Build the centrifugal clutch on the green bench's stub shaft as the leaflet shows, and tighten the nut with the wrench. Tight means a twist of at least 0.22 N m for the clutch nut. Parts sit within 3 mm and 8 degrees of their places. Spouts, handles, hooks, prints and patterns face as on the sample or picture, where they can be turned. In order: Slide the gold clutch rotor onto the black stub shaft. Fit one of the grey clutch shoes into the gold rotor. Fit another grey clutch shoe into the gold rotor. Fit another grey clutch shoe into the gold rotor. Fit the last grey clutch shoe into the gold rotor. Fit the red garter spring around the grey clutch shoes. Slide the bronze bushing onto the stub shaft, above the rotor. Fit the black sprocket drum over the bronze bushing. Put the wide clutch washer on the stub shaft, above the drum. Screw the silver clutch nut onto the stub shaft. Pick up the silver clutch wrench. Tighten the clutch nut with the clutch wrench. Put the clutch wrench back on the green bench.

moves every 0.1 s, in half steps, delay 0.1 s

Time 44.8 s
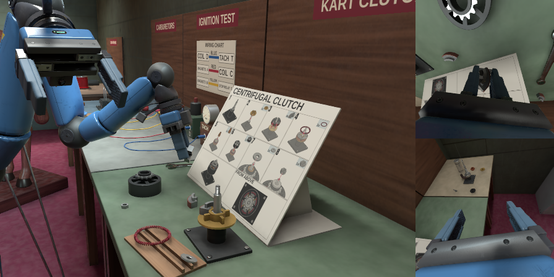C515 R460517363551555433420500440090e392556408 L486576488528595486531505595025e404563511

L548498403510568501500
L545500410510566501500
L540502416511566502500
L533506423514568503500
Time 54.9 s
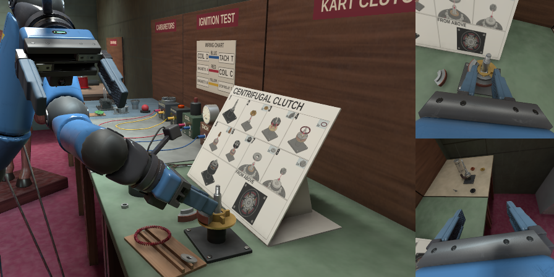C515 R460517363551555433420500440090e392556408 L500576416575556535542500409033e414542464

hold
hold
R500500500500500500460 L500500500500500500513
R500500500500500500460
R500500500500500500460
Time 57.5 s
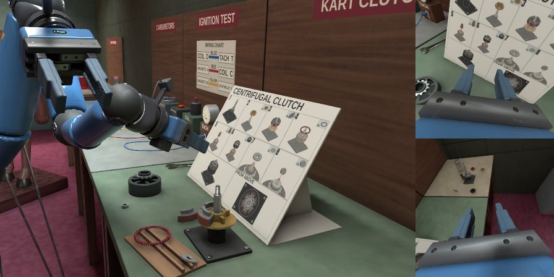C515 R460517363551555433420500440046e392555408 L492557462557553563574500433046e410555484

L494502605493488507500
L494500605493490507500
L492500604493490507500
L492502604490490507500
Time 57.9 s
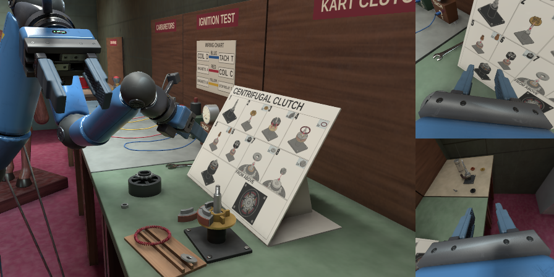C515 R460517363551555433420500440046e392555408 L490557486549560563579500439046e408559495

L495502604490490507500
L497504603491490508500
L496504602490492507500
L494504603490492507500
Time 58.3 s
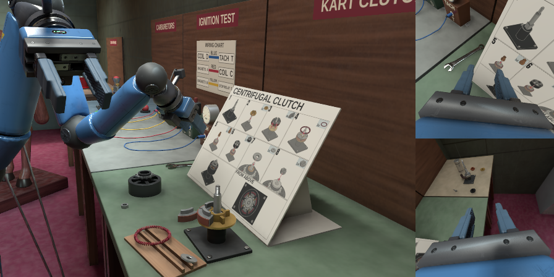C515 R460517363551555433420500440046e392555408 L489558508541568562583500445046e406562505

L494502603490490507500
L494504603490490507500
L496506602490492507500
L496508602490492507500
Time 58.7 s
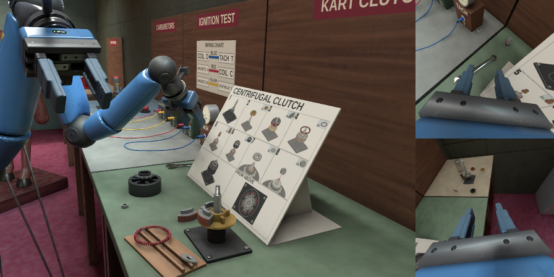C515 R460517363551555433420500440046e392555408 L488559531533575558587500450046e406562512

L496508594489492505500
L497508574491494504500
R503502508 L497506550495496503500
R515510526501502502500 L498504523
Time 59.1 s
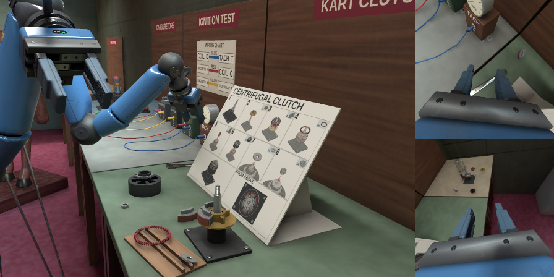C515 R460517364551555433420500440046e392555408 L488561550527580553589500455046e408562517

R526524545504504502500
R536538568505504504500 L500500500500500500500
R542550580505506504500
R541556586505506504500
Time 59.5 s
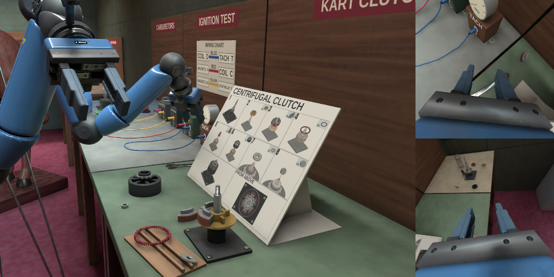C515 R466524375547557433419500442046e392556415 L487561552526580553589500455046e408562518

R538558585507504503500
R533558586507504503500
R531558585505504504500
R531558585505504504500
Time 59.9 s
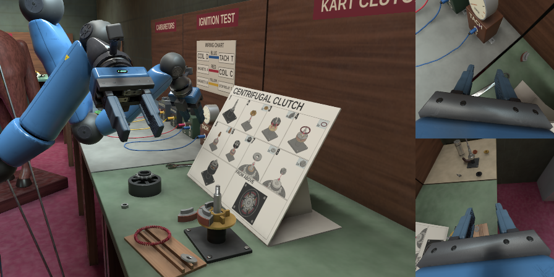C515 R474537394543561434416500445046e392555422 L487561552526580553589500455046e408562518

R530558588507504503500
R527558588507504503500
R526560586506504501500
R525562584504502502500
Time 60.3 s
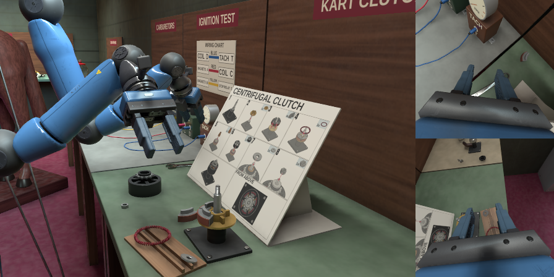C515 R481550413539565434414500449046e394553430 L488561552526580553589500455046e408562517

R524566583505502504500
R521572578507504503500
R519578572507504503500
R517584561507504503500
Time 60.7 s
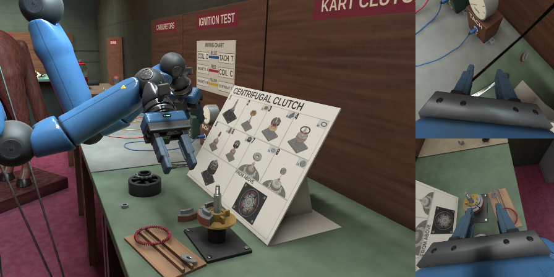C515 R486566431536567435413500451046e397550436 L487561552527580553589500455046e408562517

R512574547
R506540523503500501500
hold
hold
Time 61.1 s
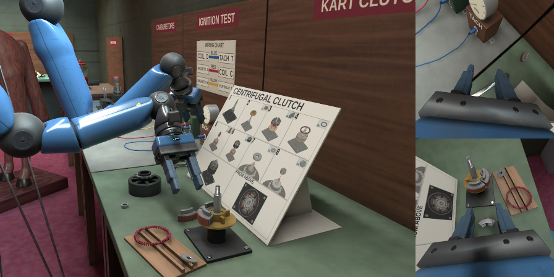C515 R488578439534569436412500453046e398548439 L488561552526580553589500455046e408562518

hold
hold
R501524509503502501500
R503546515
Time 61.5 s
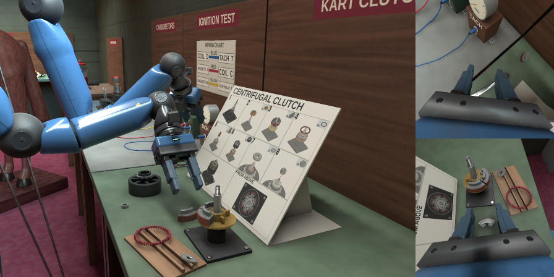C515 R488578439534570437412500453046e398548439 L487561552527580553589500455046e408562517

R502532511
R502508503
hold
hold
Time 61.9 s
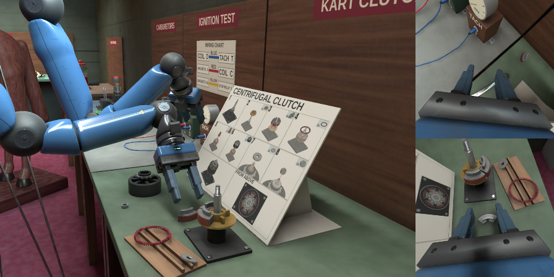C515 R489584441533570437411500453046e399547440 L488561552526580553589500455046e408562518

hold
hold
R499512498
R498522497501500502500
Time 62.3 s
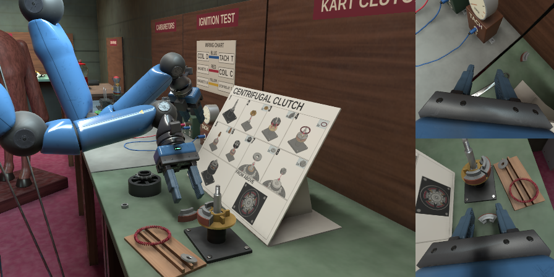C515 R489585441533570437412500453046e399547440 L487561552526580553589500455046e408562517

R498526497
R500522500
R500520500
R500514500
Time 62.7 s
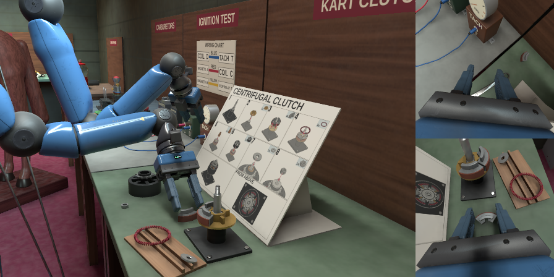C515 R489590441533571437411500453046e399547439 L487561552526580553589500455046e408562517

R500508500
hold
hold
R500500500500498500483
hold
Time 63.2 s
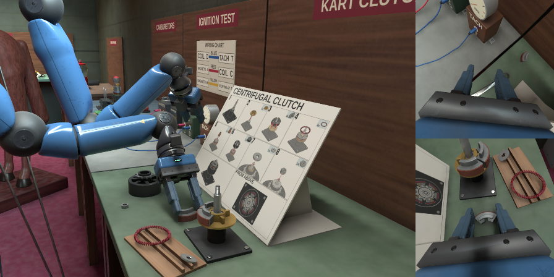C515 R489591441533571438412500453046e399547439 L487561552527580553589500455046e408562518

R500500500500500500500
hold
hold
R500500500500500500494
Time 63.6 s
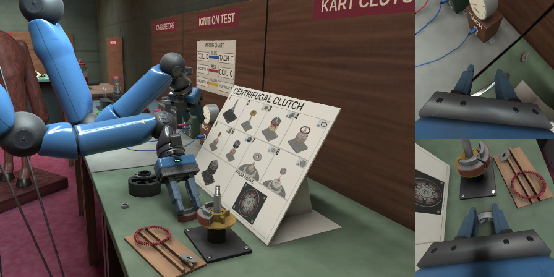C515 R489591441533571438412500453033e399547439 L487561552526580553589500455046e408562518

R500498500
R500484500
R499466498
R501440497500502500500
R504420492
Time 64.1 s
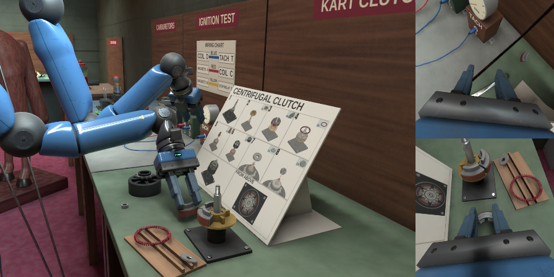C515 R489584440533571438412500453033e399547439 L488561552526580553589500455046e408562517

R512408482500502500500
R518408469500504500500
R527414453
R535424441497504499500
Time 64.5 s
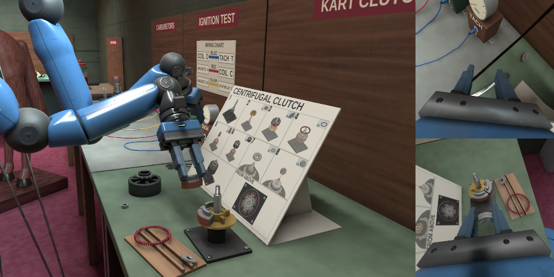C515 R493565434532571437411500455033e404544438 L487561552527580553589500455046e408562518

R541442429
R547458423500502500500
R549480422500504500500
R545500427
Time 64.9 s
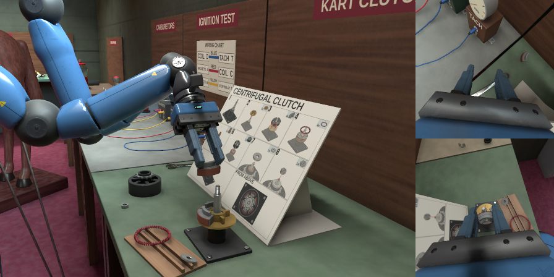C515 R503555417529571436409499458033e413538433 L487561552527580553589500455046e408562518

R532526447
R518546469
R507558488
R501558497
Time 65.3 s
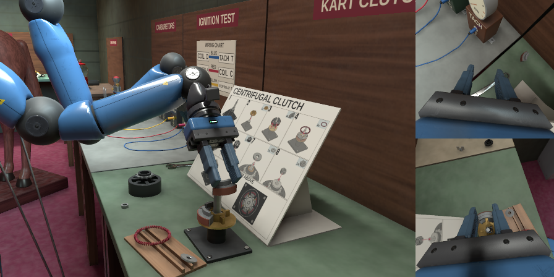C515 R508564409529571436409499458033e414538429 L488561552526580553589500455046e408562517

R498548501
R498536501
R498520501
hold
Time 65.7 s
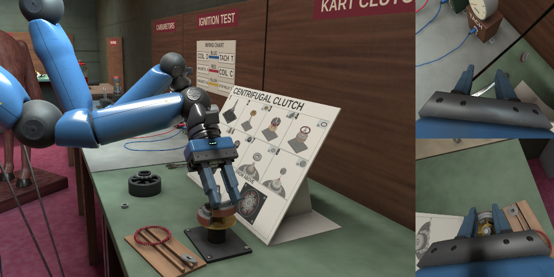C515 R508573409529571436409499458033e413539428 L488561552526580553589500455046e408562518

hold
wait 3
R501496502
hold
R498498501
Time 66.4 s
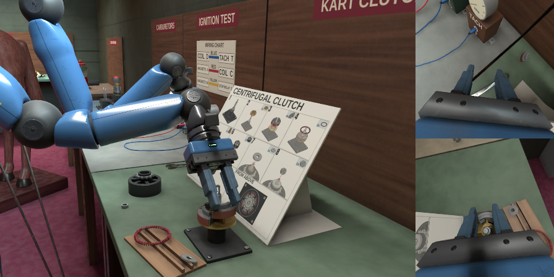C515 R508573409529571436409500458033e413539428 L488561552526580553589500455046e408562517

hold
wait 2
R500502500500498500500
R499508498500494500500
R500508500499494498500
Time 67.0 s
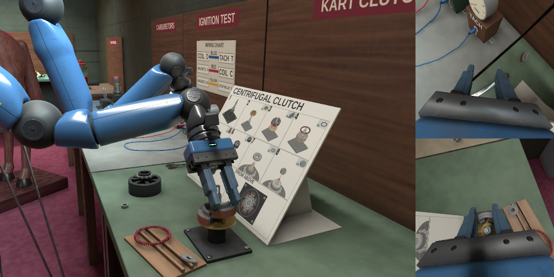C515 R508573409530571436410499457033e412540428 L488561552526580553589500455046e408562517

R506504501
R505504504
R500506500
R497506499
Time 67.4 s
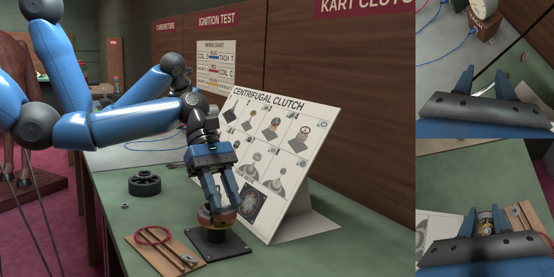C515 R508575409532570436411500455033e412540428 L487561552527580553589500455046e408562517

R496508501502502499500
R497510502500504500500
R497510502500504500500
R497506502500504500500
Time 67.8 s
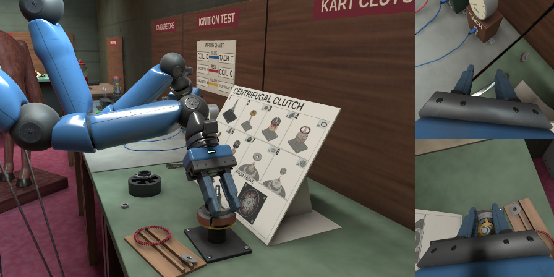C515 R508577410531570436410500457033e412540428 L488561552526580553589500455046e408562518

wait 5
R499500498
hold
hold
R499502498500500500540
R499502498500500500540
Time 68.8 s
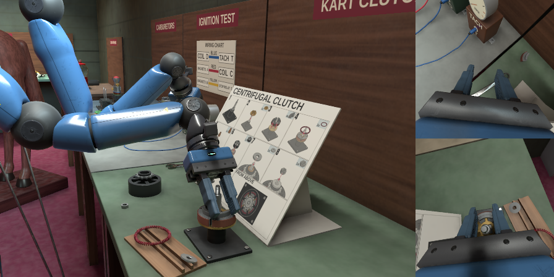C515 R507578410530571436409500458033e412540428 L487561552526580553589500455046e408562518

R499502498500500500540
R499502498500500500540
R499502498500500500540
R500498500500500500527
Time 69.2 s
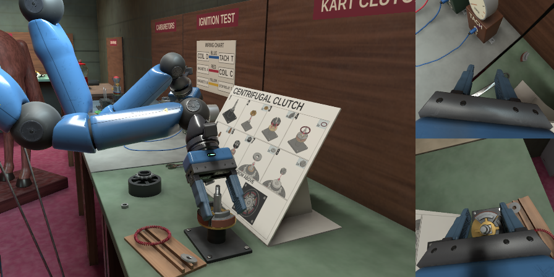C515 R507578410530571436409500458073e412540428 L488561552526580553589500455046e408562517

hold
hold
hold
hold
R500496500 L504500502498498501500
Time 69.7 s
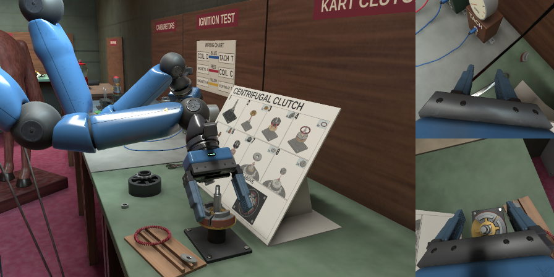C515 R507578410530571436409500458090e412540428 L487561552526580553589500455046e408562517

R497482499 L522504514494492502500
R492464496497498499500 L542510530489486502500
R474448486496496498500 L566516540483480504500
R450438476494494499500 L582520544479472504500
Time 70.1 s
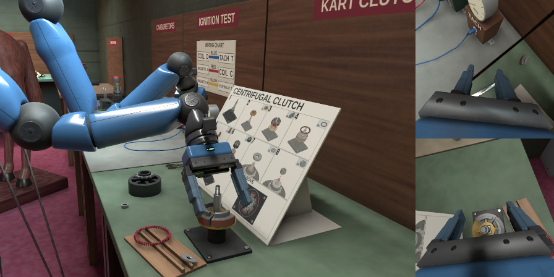C515 R506572409531570435410500457090e409543428 L494563556521584550593499462046e419558521

R429442463493492497500 L590518538473464503500
R415450456492492496500 L591514528471458503500
R407456451491492497500 L588504516469450501500
R406460450489490495500 L580496502469442497500
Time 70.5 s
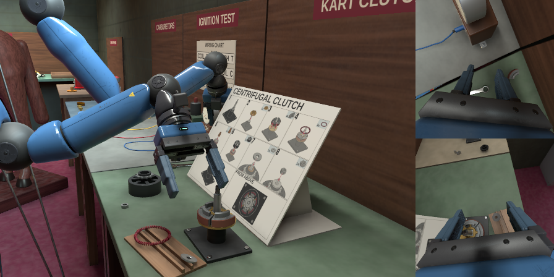C515 R490560401537566434413500451090e394554423 L514567564505593536600498491046e442542529

R407460451488488493500 L570486489471438496500
R411460456488486493500 L559476480472436494500
R429466466488488493500 L550470474473434492500
R450478476488490493500 L543468474473436489500
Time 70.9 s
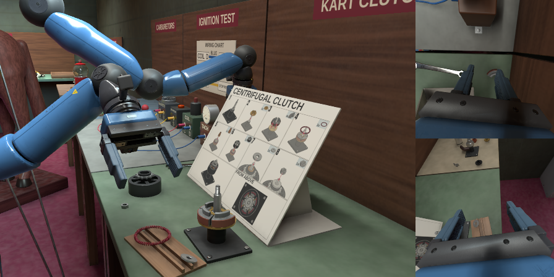C515 R471552391547559434418501442090e376562418 L528564561496599515592498538046e457523535

R474490486492494496500 L536472478481448489500
R492496496 L526480485487462492500
L513490491492480496500
L505498497
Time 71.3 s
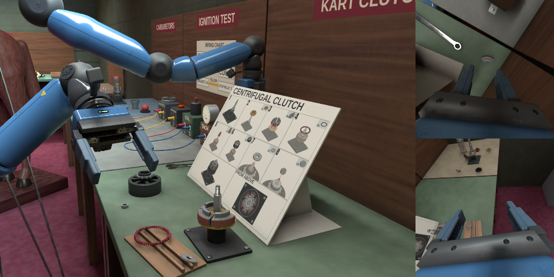C515 R466549389551554433420500439090e371563417 L535559557499600501573500568046e460517537

hold
hold
hold
hold
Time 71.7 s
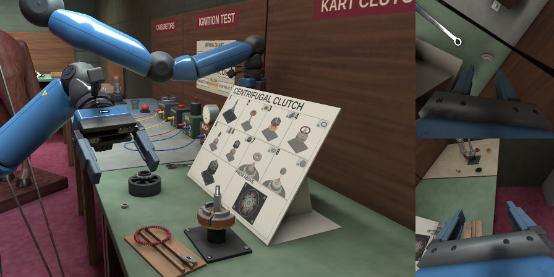C515 R466549389551554433420500439090e372563417 L535559557500600500573500569046e460516537

R500504500 L500504500
R500516500e500518500 L500516500e500518500
R500532500e503534501 L498530501e500536500
R500544500e500544500 L500544500e500546500
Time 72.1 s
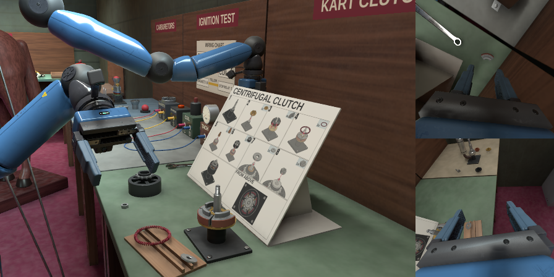C515 R466552389551554433420500439090e371567417 L535561557500600500573500568046e460520537

R500550500e494544499 L500552500e497546499
R500550500e494542499 L500550500e497544499
R500542500e497540499 L500540500e500542500
R497540499e500540500 L500538500e500542500
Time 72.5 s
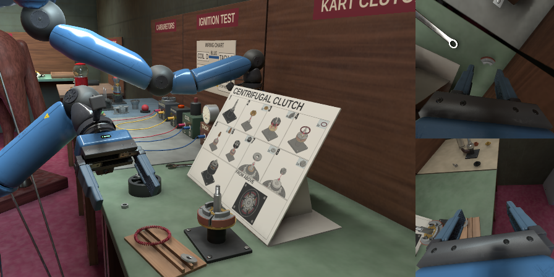C515 R466563389551554433420500439090e371576417 L535572557500600500573500568046e460530537

R497538499e500542500 L500538500e500542500
R500540500e500542500 L500540500e500542500
R500540500e500540500 L500540500e500542500
R500534500e503540501 L500534500e500540500
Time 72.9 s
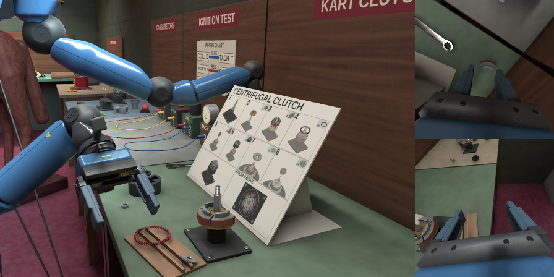C515 R466572389551554433420500439090e371586417 L535581557500600500573500568046e460539537

R500520500e508532502 L500520500e500532500
R500506500
hold
hold
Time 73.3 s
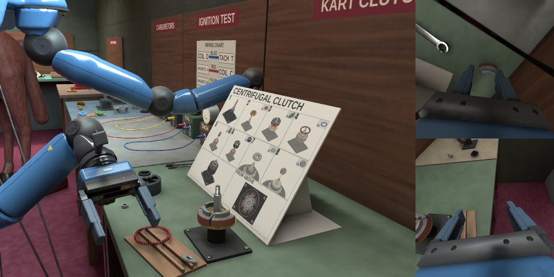C515 R466576389551554433420500439090e372590417 L536585557500600500573500568046e460543537

L497502499
hold
L501506502
L508516504
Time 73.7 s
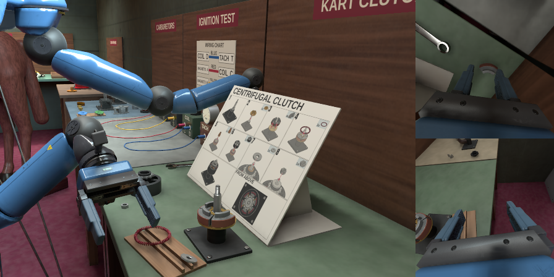C515 R466576389551554433420500439090e372590417 L535585557500600500573500568046e460543537

L512526507500502500500
L511530505
L504528502
L501522502
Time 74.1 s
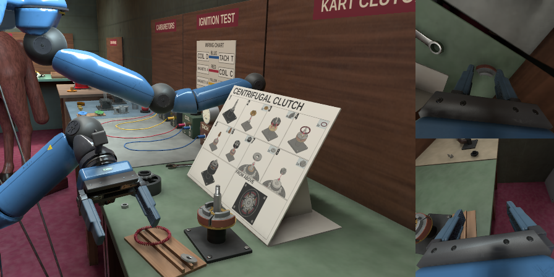C515 R466576389551554433420500439090e372590417 L537591558499600500574500568046e461541537

L500516500
hold
hold
hold
